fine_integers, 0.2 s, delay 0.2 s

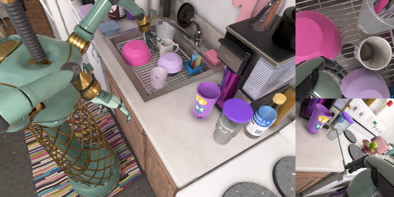R 339 -68 1143, 0 0 -100, 100 0 0, 81, tips 13 -10 103, 18 89 104, 3 90 105. L 346 485 1013, 85 -13 -51, 49 -17 85, 57, tips 13 -5 104, 17 -74 105, 4 -74 105. Camera 555 -393 1704, -18 59 -79, 96 29 0
33949,-6799,114265,-22211,-22211,49,8060,1262,-1033,10331,1783,8897,10429,338,8961,10529,34578,48513,101280,17711,13766,8739,5674,1275,-461,10441,1746,-7399,10546,362,-7390,10527

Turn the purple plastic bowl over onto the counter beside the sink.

33918,-6845,114264,-22214,-22209,27,8060,1258,-1031,10331,1784,8896,10429,337,8960,10529,34588,48600,101175,18013,13451,8762,5663,1202,-449,10435,1750,-7378,10547,360,-7326,10526
